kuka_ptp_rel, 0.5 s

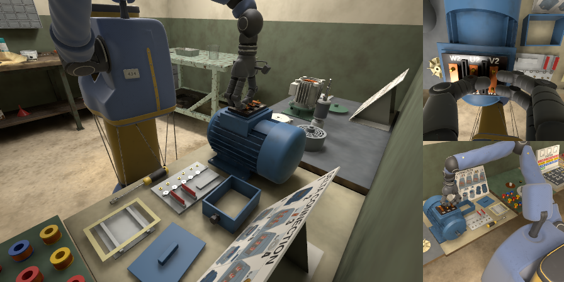R joints 128 6 -111 100 -67 34 -93, 678 140 258, 0 0 -100, 12 -99 0, 9, tips 0 -17 159, 15 14 160, -15 14 160. Torso joints 506. Camera 1155 -418 534, -65 57 -51, 65 76 2

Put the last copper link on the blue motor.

GRIP(13.7)
SET_thumb({thumb_x 0.0, thumb_y -8.0, thumb_z 3.1})
SET_index({index_x 0.0, index_y 6.3, index_z 2.3})
SET_middle({middle_x 0.0, middle_y 6.4, middle_z 2.1})
